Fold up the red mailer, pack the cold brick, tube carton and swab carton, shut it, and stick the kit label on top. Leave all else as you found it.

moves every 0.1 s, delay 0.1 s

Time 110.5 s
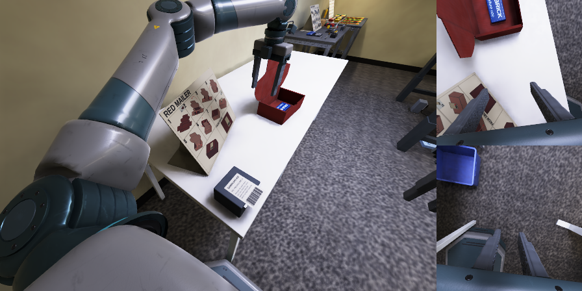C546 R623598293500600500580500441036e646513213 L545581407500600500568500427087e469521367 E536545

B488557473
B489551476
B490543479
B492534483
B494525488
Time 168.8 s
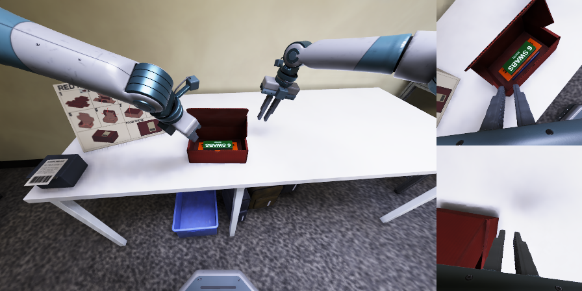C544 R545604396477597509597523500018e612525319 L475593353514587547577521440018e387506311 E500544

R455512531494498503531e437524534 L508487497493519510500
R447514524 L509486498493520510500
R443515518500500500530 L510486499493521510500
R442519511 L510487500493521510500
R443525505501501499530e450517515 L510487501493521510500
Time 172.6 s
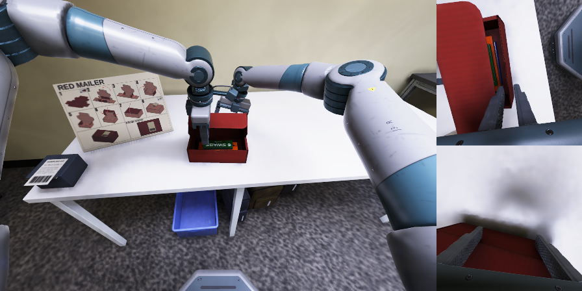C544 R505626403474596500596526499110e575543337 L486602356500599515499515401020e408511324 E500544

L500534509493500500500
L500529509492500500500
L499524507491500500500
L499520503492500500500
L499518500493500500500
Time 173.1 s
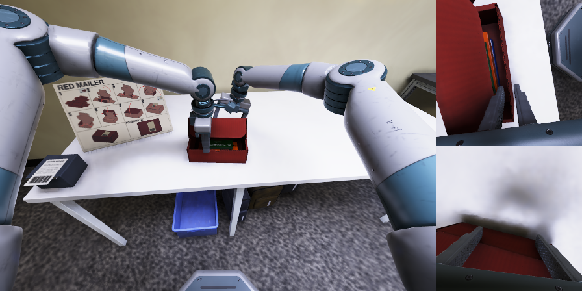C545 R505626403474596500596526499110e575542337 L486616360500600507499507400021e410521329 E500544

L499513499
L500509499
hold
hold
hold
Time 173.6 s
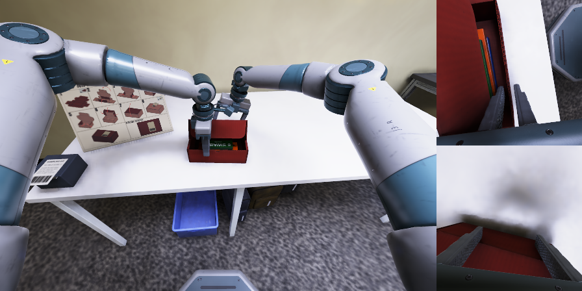C545 R505626403474596500596526499110e575542337 L486621360500600501499501400021e411526331 E500544

L500500499500499500479
hold
hold
hold
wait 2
R506481502500499500479e496491500
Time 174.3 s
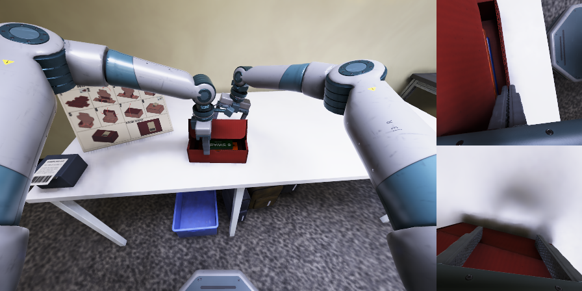C545 R505626403474596500596526499110e575543337 L486622360500600501499501400003e411526331 E500544

R511462505500499500460e499484498
R515445504500500500460e503474495
R516441497500500500460
R515444486500500500462
R515450475500500499481
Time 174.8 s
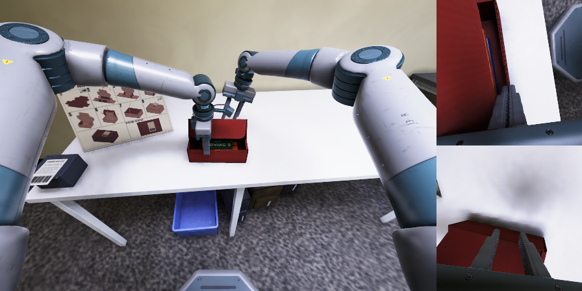C545 R509611404473596500596527499029e577534335 L486622360500600501499501400003e411526331 E500544

R514464461e533471483
R512479452e536476482
R508497454e531485485
R504511464 L500499498499500500513
R501516476 L500499496
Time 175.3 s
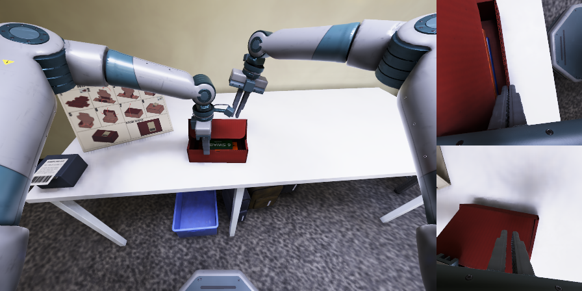C544 R515598389474597501597526499010e592522328 L486622360500600501499501400002e410526331 E500544

R500515484 L499499495501500500500e502495499
R500516487 L500499496507500500500e501489497
R500515489 L500498498515500500500e500484495
R500515490 L500497499518499500500
R500514492 L500495500519500500500
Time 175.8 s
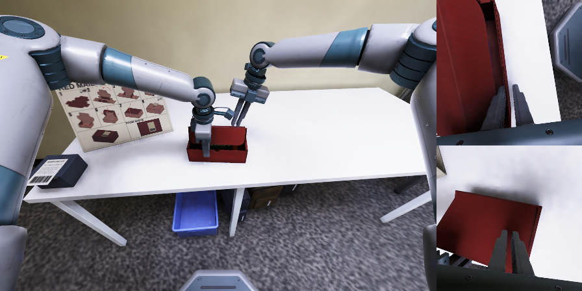C544 R515603382474597501597526499010e596522326 L486622359500600508499508400016e411523330 E500544

R500515493 L500494500517500500500
R500514494 L500492500515500500500
R500513495 L500485496510500500500
R500512496 L499476491
R500512497 L495469481e492477487
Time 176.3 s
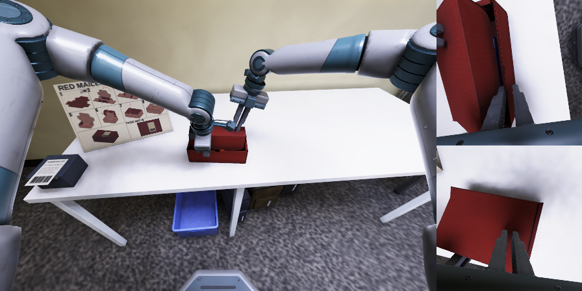C544 R515607380474597500597526499010e597524327 L486620359500595531499531405015e411517328 E500544

R500514496 L489465473e486474483
R499515496 L482468468e479476481
R499515497 L477474470e475481481
R500515498 L482484478
R500514498 L489492489
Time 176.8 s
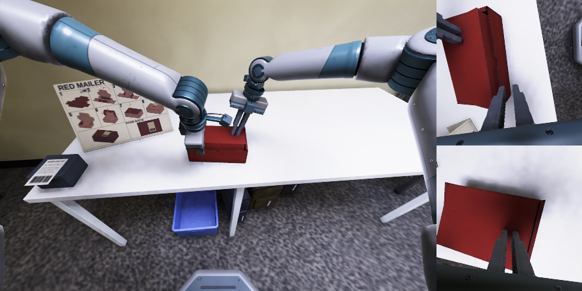C544 R515612379474597500597526499010e597526327 L481607349500594533499533406015e404507321 E500544

R500511499
R500509500
hold
R500503500
hold
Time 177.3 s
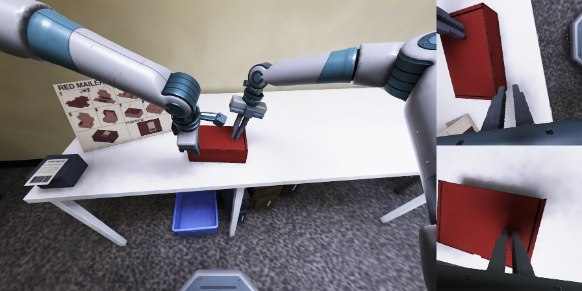C544 R515616378474597500597526499010e598528328 L478605347500594533499533406015e402505319 E500544

hold
hold
R508484501500499500500e503494497 L487501509507504497500
R517469502500497500500e509487492 L473502519513508494500
R533466505501491499500e518489488 L462503525518511491500
R546474505502484497500e523497488 L459502526519512490504
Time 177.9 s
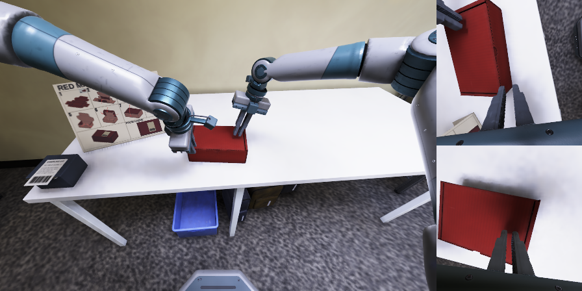C545 R518610379474597500597526501010e599526326 L473606351505591541495541409015e396507317 E500544

R557486507503480496500e525504489 L459503527520512491500
R561492508503479495500e525507489 L460503528520512491503
R563496508503478495500e523508490 L461502527520512491500
R563496508503478495503e521507490 L460501526520512491504
R563496508503478495500 L459501526520512491500
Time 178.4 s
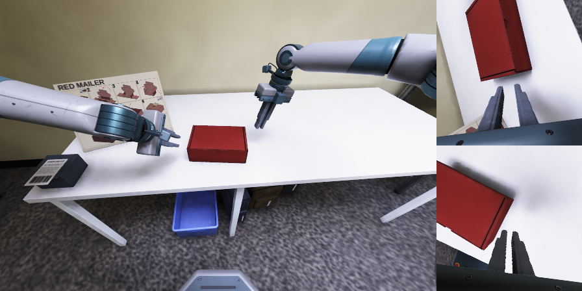C544 R543605382480598497593520530012e610526321 L456607363526574562488566426027e365524303 E500544

R563496508503478494496 L459501526520512491503
R563496508503478494500 L459501525520512491500
R560496507503479495500e514504492 L461500523519511492500
R542497505502486496500 L471500515514508494500
R523498502
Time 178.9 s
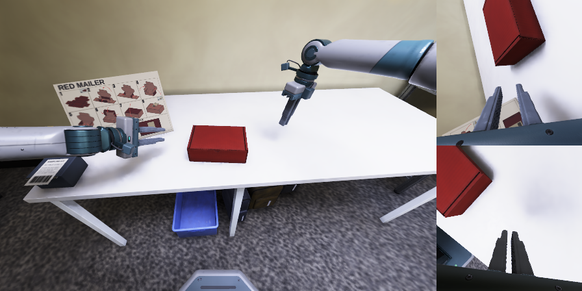C544 R569604386488599496580512559008e620529316 L439608374546551573487585449030e343545280 E500544

hold
L500499500
R501499499500500500500
R500499499
hold
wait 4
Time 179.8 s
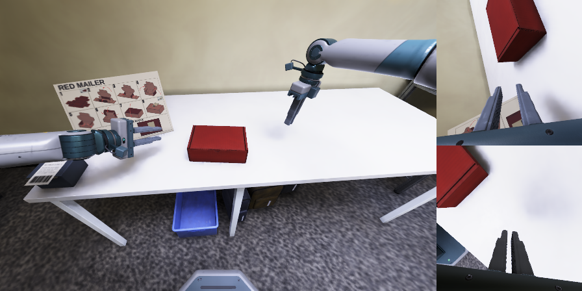C544 R572604387490599496578510562008e621528315 L437608375549546574487588453030e341549276 E500544

L501498500
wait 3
B500500501
B496500508
B489501522
B481502538
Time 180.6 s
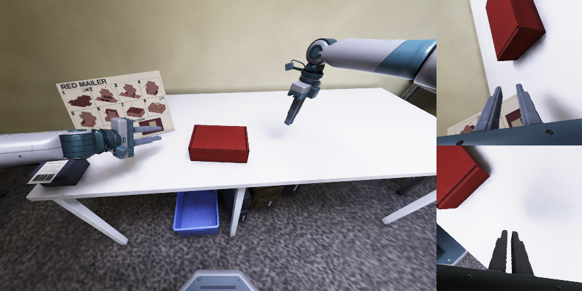C545 R572604386490599496578511562008e621528313 L437608375549547574487587453030e341549277 E500544

B475502551
L498498497500500500500 B470502561
B468502568
B467502570
B468502567
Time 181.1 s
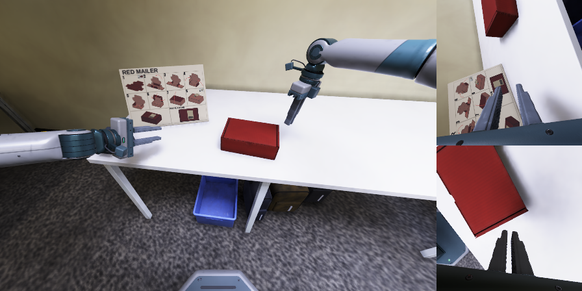C544 R572603387490599497578510562008e624528313 L437608375549547574487587453030e343548282 E500544

B470502561
B475502552
L502500500 B481501540
B489501524
hold
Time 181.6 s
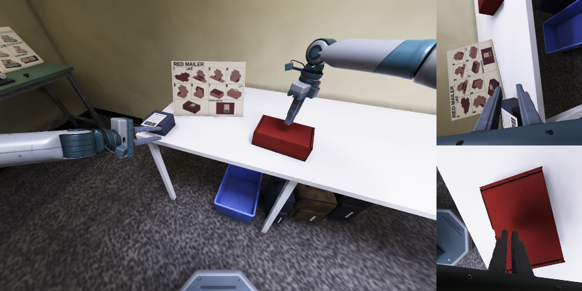C544 R573603387490599497578510562008e622529315 L437608376549547574487587453030e342549279 E500544

hold
hold
hold
hold
L500498498
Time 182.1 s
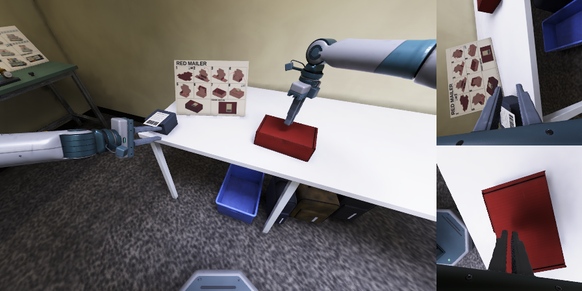C544 R572604387490599496578510562008e621528315 L437608375548547574487587453030e341548276 E500544

hold
hold
hold
hold
R516498501501496499500 L483500506504502498503
R531497504501491498500 L466502512508505496506
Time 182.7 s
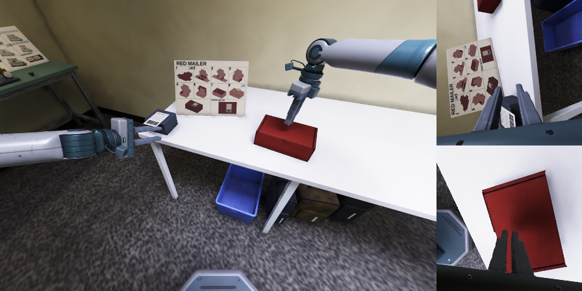C544 R572604387490599496578510562008e621528315 L437608375548547574487587453030e341548276 E500544

R538497505502488498500 L456504514510506496500
R534497505502487497500 L459503512510506496500
R530497504502487497500 L464502511510505496504
R526498503501488497500e501500499 L468503511508504497500
R524498503501490497500 L472504511507503497500
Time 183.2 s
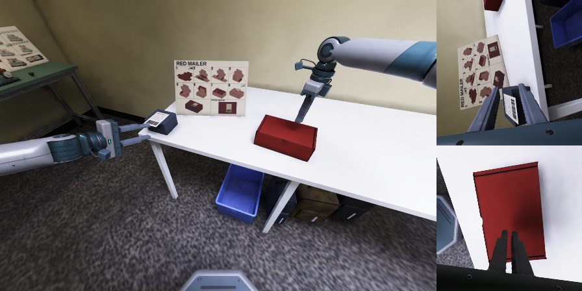C544 R585603389493600497568506573008e624530313 L422609381556535575489593465040e336557266 E500544

R522498503502491498500 L475503512507503498500
R521498503502491498500 L477504512506503498500
R526497504502489497500 L482508519507503497500
R532497505502486496500 L492513530507503497500
R530498505502487497500 L499515531506503497500
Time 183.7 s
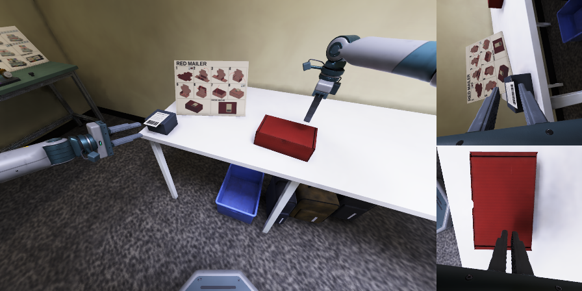C544 R595602391497600499556503583008e626530311 L412611387561525575491596475040e336568263 E500544

R520499503501491498500 L502509521
R509499500 L501503508
hold
hold
hold
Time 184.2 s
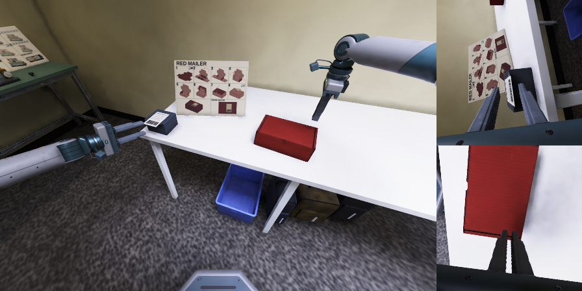C544 R603602392500600500545500589008e627531310 L411616395564520574493598480040e339576268 E500544

L504501509
L507503519
L509504527501501500500
L510504528
L508504522500501500500
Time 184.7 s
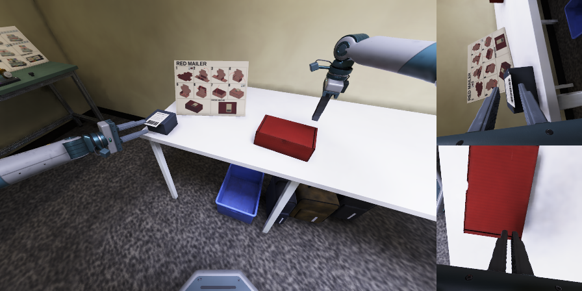C544 R603602392500600500545500589008e627531310 L412616399564520574493598480040e342577273 E500544

L506502515
L503500508
hold
hold
L501499499500500500460
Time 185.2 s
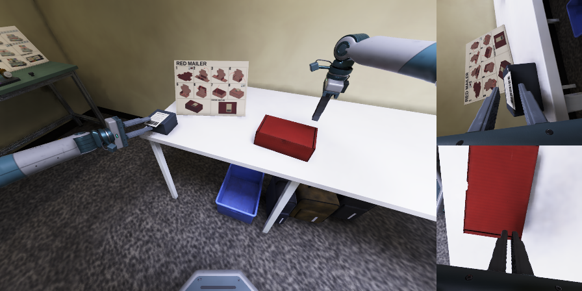C544 R603602392500600500545500589008e627531310 L415618407565519573493598481040e345579280 E500544

hold
hold
hold
hold
hold
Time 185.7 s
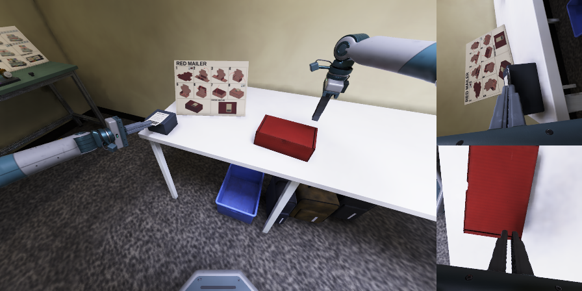C544 R603602392500600500545500589008e627531310 L415618407565519573493598481000e345579280 E500544

L500495499
L500489499
L499479496
L498470493
L498457487
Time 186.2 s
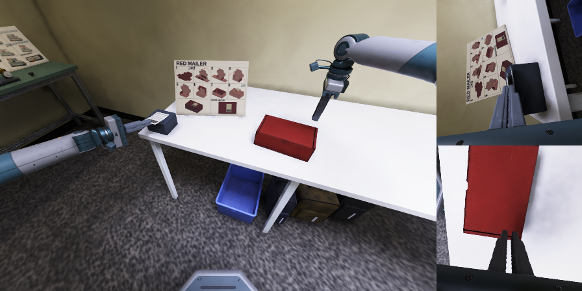C544 R603602392500600500545500589008e627531310 L415615406565519573493598481000e344577279 E500544

L501449482
L519450484
L539460489
L556473496
L564482500
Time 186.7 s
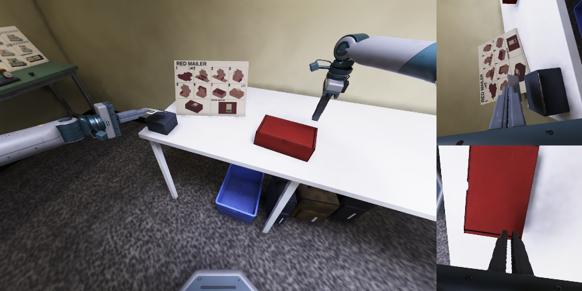C544 R603602392500600500545500589008e628531310 L420597401565519574493598480000e341565276 E500544

L567487502
L567489503501501500500
L567490503
L568491503500502500500
L568491502
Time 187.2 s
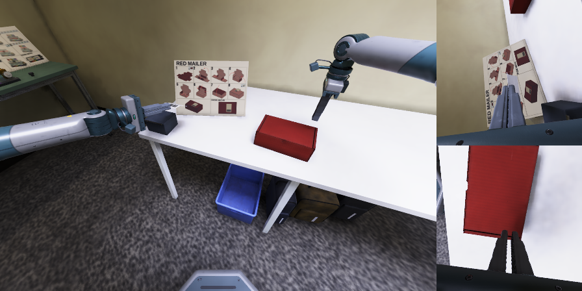C544 R603602392500600500545500589008e627531310 L447591402566519573493598481000e348562290 E500544

L568493500500502500500
L568495498e535504540
Re496497502 L568497495500501500500e538508538
L568500492500502500500e539510537
L567501489e540510535
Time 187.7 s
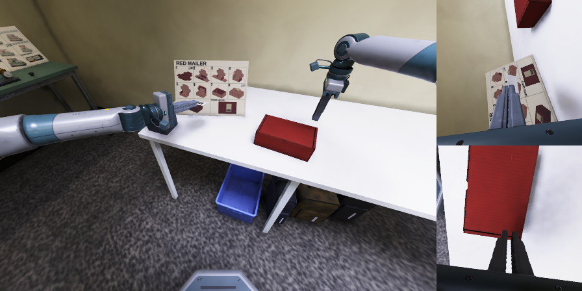C544 R603602392500600500545500589008e627531310 L476589403567519572492598481000e362561307 E500544

L566503488e543512534
L566504486501501500500e546512533
L567504486
L566505486500502500500
L566505485
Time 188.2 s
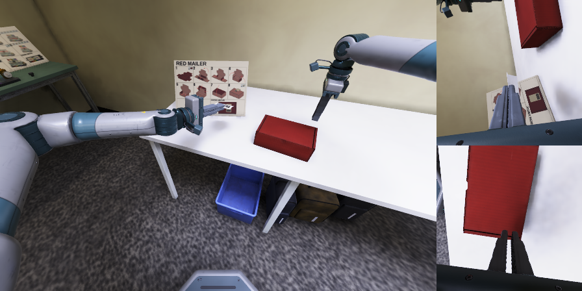C544 R602602392500600500545500589008e627530310 L505591398569519570492598481000e380565321 E500544

L566505486500502500500
L566505485
L566505486e559510521
L566505485500501500500e560509518
L565504486e560508515
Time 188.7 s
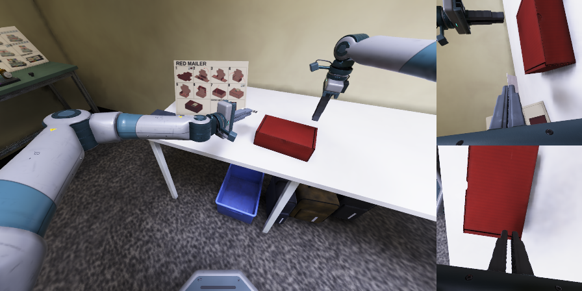C544 R602602392500600500545500589008e627530310 L533593393570520568491598481000e403570332 E500544

L565505485500502500500e562508512
L565504485e563507509
L565505485e564507506
L562504486500501500500
L544503489
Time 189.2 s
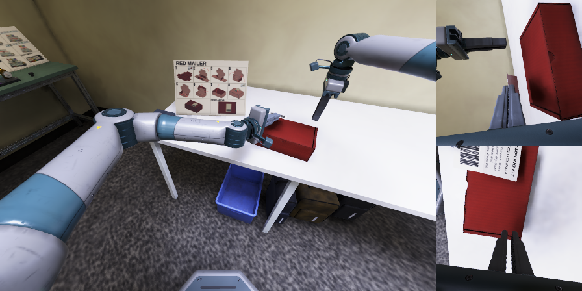C544 R602602392500600500545500589008e626530310 L562596387572520567491598481000e429573337 E500544

hold
hold
hold
hold
hold
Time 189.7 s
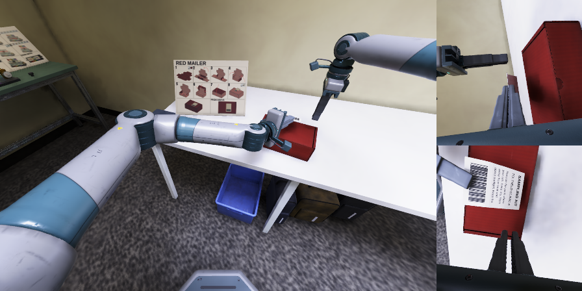C544 R602601392500600500545500589008e626530310 L573596385572520567490598481000e440574337 E500544

hold
hold
L498499499
hold
L498499500
hold
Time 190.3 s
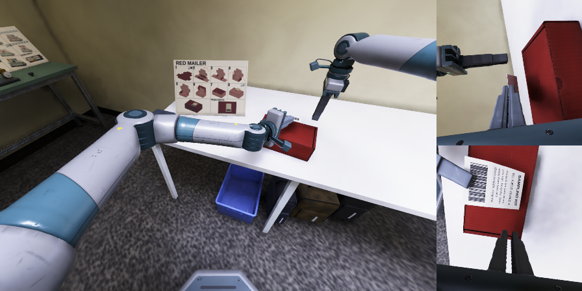C544 R602601392500600500545500589008e626530310 L573597385572520567490598481000e440574337 E500544

hold
R487500505 L500506500
R475502510 L501513501501501499500
R465504515 L501519502
R463505516 L500521502
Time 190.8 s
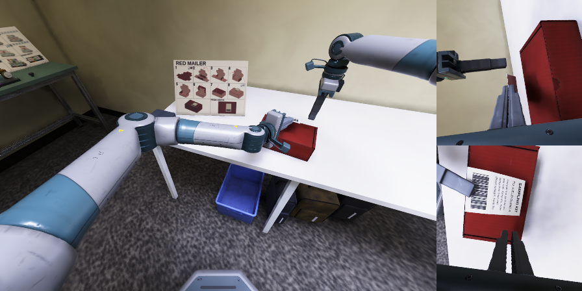C544 R597602394500600500545500589008e624530312 L573599386572519566491598482000e440576337 E500544

R464509515 L499522499
R467513514 L499522495
R472521512e477512519 L498522494
R478527509e481513516 L497519494
R486528505 L497512496
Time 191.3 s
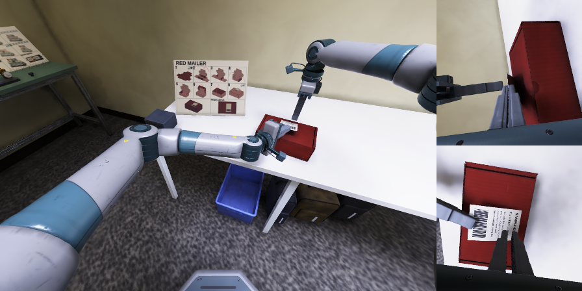C545 R584608401500600500545500589008e614533320 L573609385573519566491598482000e440585335 E500544

R493525502
R498517500 L499500499
R499511499 L499499499500500500510
R499506499
hold
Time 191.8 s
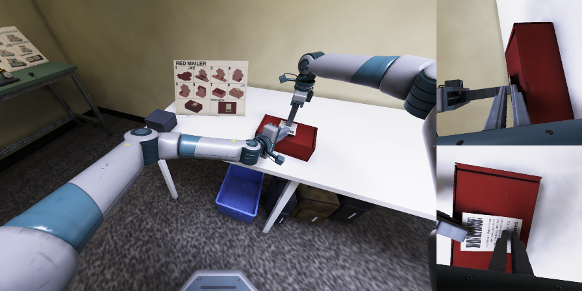C544 R582617402500600500546500589008e612537323 L573612385573519566491598482010e439588334 E500544

hold
L499499499
L496499493
L492498486
L489497480e490499500
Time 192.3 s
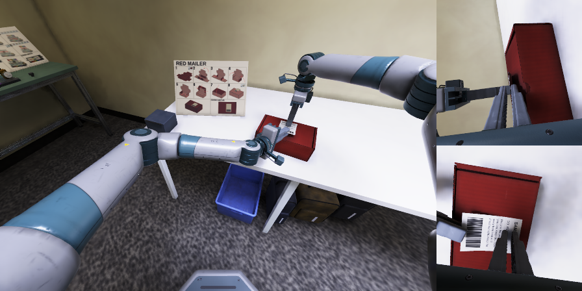C544 R582617402500600500546500589008e612538323 L572612384573519566491598482010e439588334 E500544

L489496479
L492497485
L495498492
hold
hold
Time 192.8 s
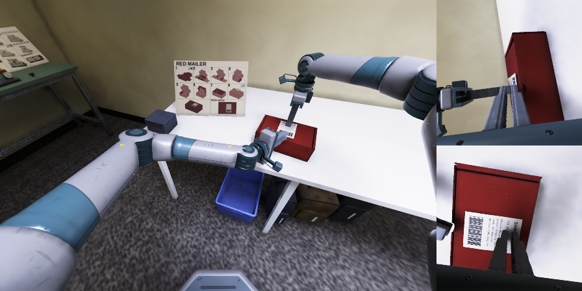C544 R582617402500600500546500589008e612538323 L569611377573519566491598482010e436588334 E500544

hold
R499495499 L489495506496500502500
R498488496 L479491513492500504500
R491486483 L471487518489500506500
R484490469 L469486517488500506500
R486503471e513497491 L469485517487500507500
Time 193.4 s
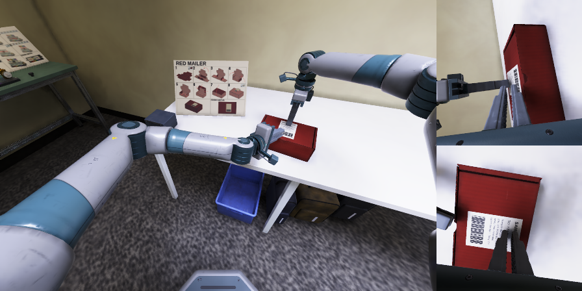C545 R581615400500600500545500589008e613536321 L563610380572526565487596475010e431580336 E500544

R491513483e505503497 L469486518487500507508
R497514494 L468486520487500507500
R498507498 L468487520487500507510
R498494498 L468486519488500507500e489437497
R497487496 L468486518487501507511e493433494
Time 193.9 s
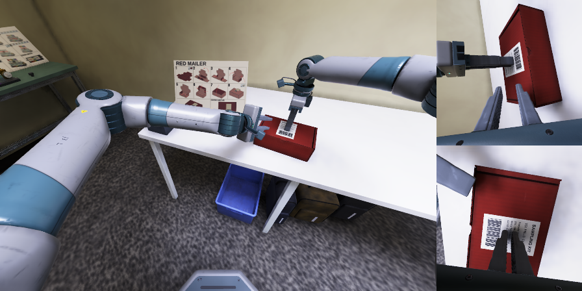C544 R578617394500600500546499589009e617535319 L550604389568544558478588458029e422557338 E500544

R491485483 L468486518487500507500e499431491
R484490470 L468485517487500506510e504428487
R486502472 L470485515489500506500e510434486
R492511483 L472486515490499505500e509451488
R497515494 L473487515490499505511e503474493
